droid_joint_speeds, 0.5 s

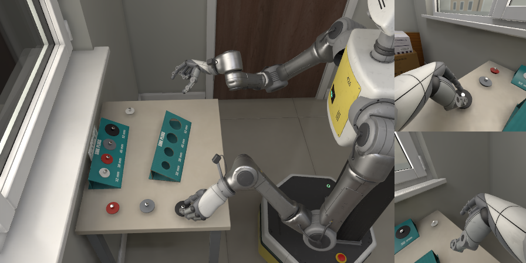R joints 28 22 -29 118 -11 -89 106, 685 -174 926, 62 40 -67, 60 -80 8, 46, tips 12 9 134, 17 96 135, 7 47 80, -11 43 72. L joints 8 15 -13 123 -20 -87 97, 603 317 833, 63 -25 -74, -36 -93 0, 7, tips 16 -34 135, 17 -67 136, 7 -47 81, -11 -43 72. Torso joints 648. Base. Camera 500 881 1838, 7 -66 -75, -100 -10 -1

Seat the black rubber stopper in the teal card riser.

[0.00, 0.00, 0.00, 0.00, 0.00, 0.00, 0.00, 0.80, 0.003, 0.026, 0.000, -0.002, -0.035, 0.000, 0.000, 0.000, 0.000, 0.000, 0.000, 0.000, 0.00, -0.01, -0.01, -0.04, -0.01, 0.03, 0.01, 0.93, 0.000, 0.000, 0.000, 0.000, 0.000, 0.000, 0.000, 0.000, 0.000, 0.000, 0.000, 0.000, 0.000, 0.000, 0.000, 0.000]
